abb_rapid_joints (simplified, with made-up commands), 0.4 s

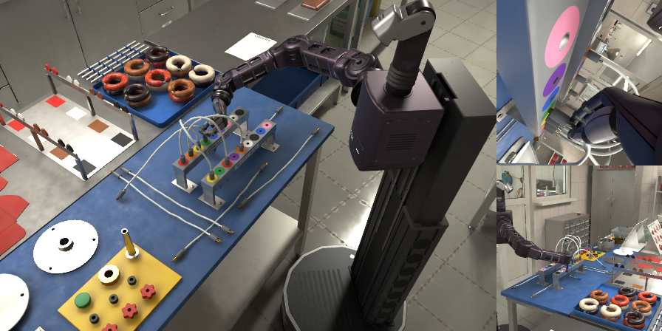R joints 58 64 -77 79 -13 56 -6, 535 -213 148, 79 57 -25, -59 81 0, 1, tips 12 32 106, 20 46 106, 6 44 106, -8 34 55, -18 33 50. Torso joints 744. Base. Camera 475 811 1077, -5 -68 -73, -100 8 0
MoveAbsJ [57.7,63.5,-76.8,78.8,-12.9,56.5,-5.7], v10, fine, tool0;
g_MoveTo 1.3;
Set_thumb [11.9,31.5,105.7];
Set_index [20.3,46.5,106.3];
Set_middle [5.8,44.4,106.0];
Set_ring [-8.0,33.9,55.5];
Set_little [-17.5,33.1,50.2];
Set_torso [744.2];
Set_base [0.0,0.0,0.0];

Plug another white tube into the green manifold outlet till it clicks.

g_MoveTo 0.0;
Set_thumb [13.3,45.2,101.4];
Set_index [19.2,38.4,103.7];
Set_middle [5.1,37.6,103.5];
Set_ring [-8.0,34.0,53.5];
Set_little [-17.5,33.1,48.7];
